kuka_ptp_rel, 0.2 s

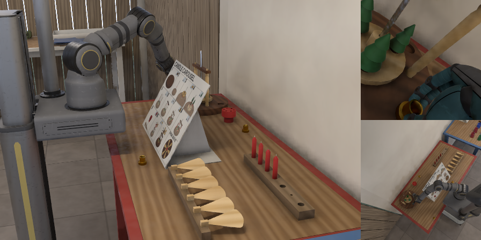R joints -26 63 26 79 -85 53 122, 511 309 49, 5 3 -100, 92 -38 4, 13, tips 13 25 104, 20 51 106, 6 50 105. Torso joints 594. Base. Camera 56 -1379 594, 22 92 -34, 97 -24 -2

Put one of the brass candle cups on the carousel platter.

PTP_REL {A1 -0.28, A2 0.68, A3 -0.29, A4 -0.37, A5 -0.29, A6 -0.21, A7 0.41}
GRIP(0.0)
